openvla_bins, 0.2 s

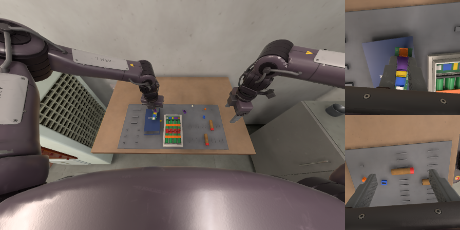R 280 -10 556, 0 53 85, -1 85 -53, 80. L -100 -33 680, 2 44 90, 98 15 -9, 16. Base. Head 0 58. Camera 625, 0 -53 -85

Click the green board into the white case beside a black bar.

128 128 128 128 128 128 185 151 133 125 131 164 184 28 128 128 128 128 128
